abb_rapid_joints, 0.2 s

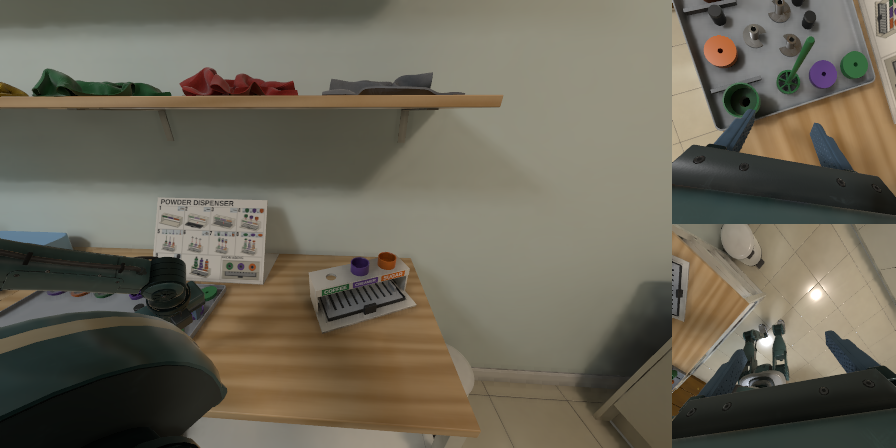R joints 155 38 -125 82 -45 108 -144, 404 -255 497, 0 0 -100, 0 -100 0, 110. L joints 46 120 -81 130 59 -61 -62, 194 563 101, 1 42 -91, 100 0 1, 78. Torso joints 415. Base. Head 34 27. Camera 105 52 554, 74 50 -45, 56 -83 0
T_ROB_R: MoveAbsJ [155.0,37.9,-124.9,81.7,-44.5,108.4,-144.4], vmax, fine, tool0;
T_ROB_R: g_MoveTo 110.0;
T_ROB_L: MoveAbsJ [45.5,120.2,-80.9,129.7,59.1,-61.4,-61.8], vmax, fine, tool0;
T_ROB_L: g_MoveTo 77.7;
Set_torso [415.3];
Set_base [0.0,0.0,0.0];
Set_head [34.2,26.7];

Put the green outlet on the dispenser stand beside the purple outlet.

T_ROB_R: MoveAbsJ [155.0,37.8,-124.8,81.4,-44.5,108.6,-144.5], vmax, fine, tool0;
T_ROB_L: MoveAbsJ [46.1,125.2,-87.2,129.2,58.8,-57.1,-59.7], vmax, fine, tool0;
Set_torso [414.2];
Set_base [-0.1,0.2,0.0];
